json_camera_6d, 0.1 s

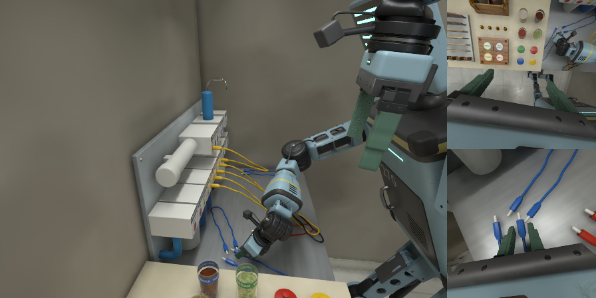R 62 365 885, -49 63 61, 53 -34 78, 26. L 197 -9 355, -10 90 42, 32 -37 87, 110. Base. Camera 693, -3 -92 -38
{"right": {"position": [0.062, 0.365, 0.885], "rotation": [-0.693, -0.702, 0.164, 0.527, -0.339, 0.779], "gripper": 0.026}, "left": {"position": [0.197, -0.009, 0.355], "rotation": [-0.943, -0.219, 0.249, 0.316, -0.368, 0.874], "gripper": 0.110}, "base": [0.000, 0.000, 0.000]}

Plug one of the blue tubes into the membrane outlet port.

{"right": {"position": [0.062, 0.364, 0.885], "rotation": [-0.693, -0.702, 0.164, 0.528, -0.339, 0.779], "gripper": 0.000}, "left": {"position": [0.197, -0.009, 0.355], "rotation": [-0.943, -0.219, 0.249, 0.316, -0.368, 0.874], "gripper": 0.110}, "base": [0.000, 0.000, 0.000]}
